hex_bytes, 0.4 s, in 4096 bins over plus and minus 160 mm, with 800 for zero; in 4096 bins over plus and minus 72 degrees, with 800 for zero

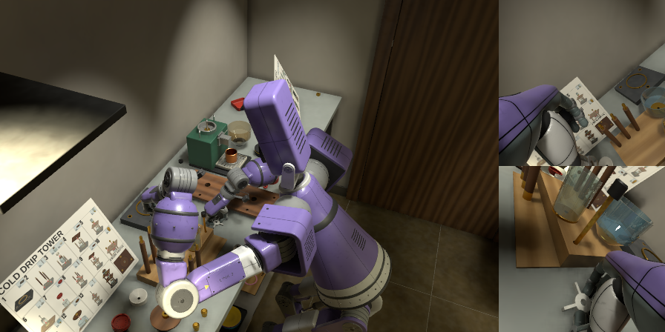R -125 1317 1229, 0 100 0, -91 0 -41, 13, tips 17 26 107, 17 65 108, 7 43 74, -10 40 66. L -249 929 901, 0 100 0, 85 0 -53, 43, tips 15 -18 124, 24 -75 126, 6 -76 125, -10 -40 66. Base. Camera 1313, 0 64 77, 100 -1 0

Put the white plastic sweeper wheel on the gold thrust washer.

8028007FC800800800FFF7FF82E7DA80D7DE7DC8087F67E28007FF7E08008008008008008008FA800800800800800800800800800800800800800800800
